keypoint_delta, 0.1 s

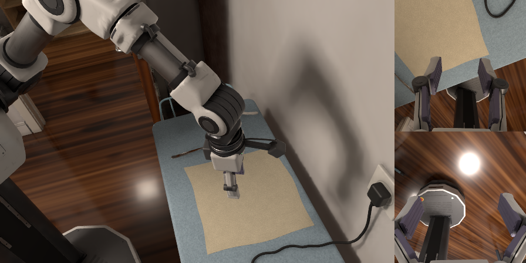R -236 702 -83, 0 100 0, -51 0 -86, 96. L 15 610 404, 10 100 0, -26 3 -97, 50. Camera 1701, -8 74 67, 99 11 0

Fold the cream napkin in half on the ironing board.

R500500500 L545524500528498503505498498
